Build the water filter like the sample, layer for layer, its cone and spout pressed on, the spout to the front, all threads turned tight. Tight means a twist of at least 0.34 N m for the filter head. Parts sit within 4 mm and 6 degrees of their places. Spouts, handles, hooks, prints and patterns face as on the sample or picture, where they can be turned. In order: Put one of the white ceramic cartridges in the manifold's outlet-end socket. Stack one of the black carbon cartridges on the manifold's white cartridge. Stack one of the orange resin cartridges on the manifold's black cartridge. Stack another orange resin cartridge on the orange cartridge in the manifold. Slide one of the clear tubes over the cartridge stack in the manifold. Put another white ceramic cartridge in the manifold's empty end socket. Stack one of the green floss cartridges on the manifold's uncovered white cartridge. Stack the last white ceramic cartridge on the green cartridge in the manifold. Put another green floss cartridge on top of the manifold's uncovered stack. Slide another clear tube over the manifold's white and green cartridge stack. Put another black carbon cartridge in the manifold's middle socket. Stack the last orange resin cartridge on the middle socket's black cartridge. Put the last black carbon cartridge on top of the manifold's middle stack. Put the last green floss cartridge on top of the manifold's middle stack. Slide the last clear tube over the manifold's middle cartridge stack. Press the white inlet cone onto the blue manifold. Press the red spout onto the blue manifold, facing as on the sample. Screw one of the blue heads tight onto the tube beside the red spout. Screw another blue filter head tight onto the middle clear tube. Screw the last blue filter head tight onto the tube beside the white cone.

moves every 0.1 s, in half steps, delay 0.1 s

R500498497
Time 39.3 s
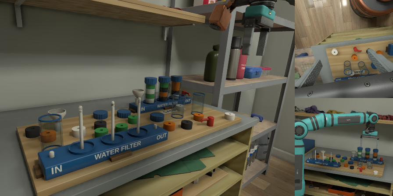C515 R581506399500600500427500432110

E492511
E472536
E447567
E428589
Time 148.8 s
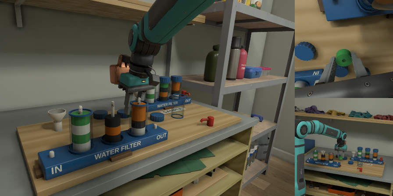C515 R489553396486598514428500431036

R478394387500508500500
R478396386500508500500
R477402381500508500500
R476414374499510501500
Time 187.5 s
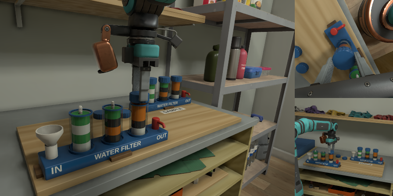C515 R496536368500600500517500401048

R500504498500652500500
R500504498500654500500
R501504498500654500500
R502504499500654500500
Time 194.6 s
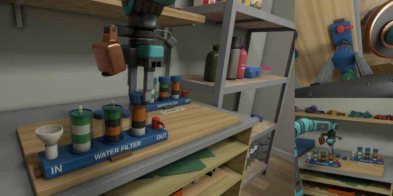C515 R496536368500600500549500413048

R501498498502654501500
R500498498502654500500
R500498498502654502500
R502498500500654502500
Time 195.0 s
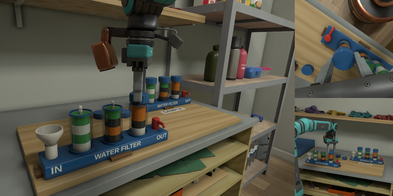C515 R496536368500600500468500405048

R502498499501656502500
R502498499501656502500
R501498499501654501500
R501498498502654501500
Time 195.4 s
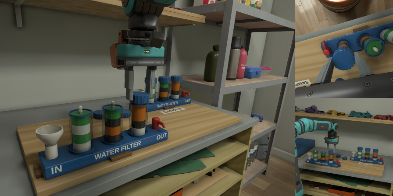C515 R496536368500600500413500451048

R501498498502654501500
R500498498500654500500
R500498500500654500500
R500498500500654500500
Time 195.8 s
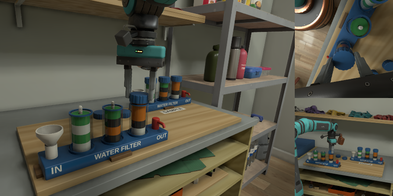C515 R496537367500600500409500541048

R502498499500654500500
R501498499501654499500
R501498498500654500500
R501498498500654500500
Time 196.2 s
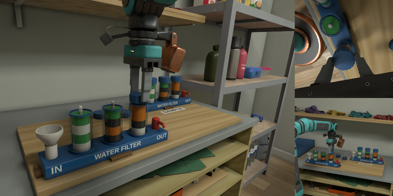C515 R496537368500600500469500595048

R500498498500656500500
R500498498500656500500
R502498498500648500500
R501498497500608500500
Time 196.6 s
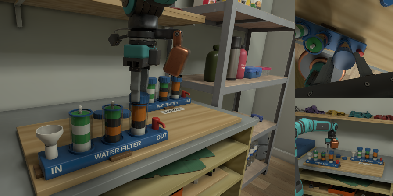C515 R496537368500600500550500587048

R502498499500562500500
hold
hold
hold
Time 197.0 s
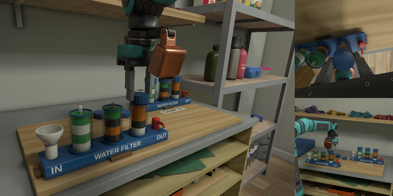C515 R496537368500600500577500563048

hold
R501498498500454500511
R501498498500408500500
R501498498500368500500
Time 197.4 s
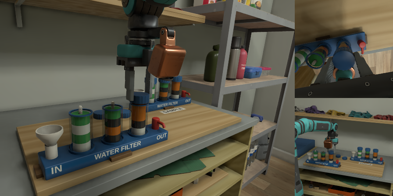C515 R496537368500600500571500570059

R500496497502354499500
R501496497502348499500
R499496498502346499500
R500498498500346500500
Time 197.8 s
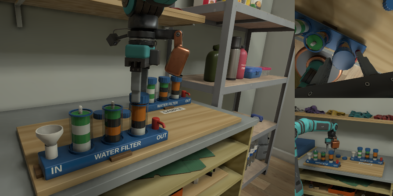C515 R496536367500600500502500600059

R500498498500346500500
R501498498500346500500
R501498498500346500500
R501498498501346498500
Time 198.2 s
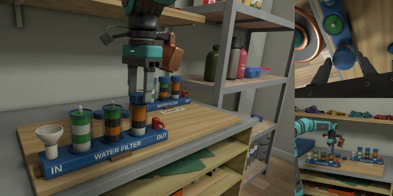C515 R496536367500600500435500576059

R502498499502346499500
R502498499500346500500
R501498498500346500500
R502498498500346500500
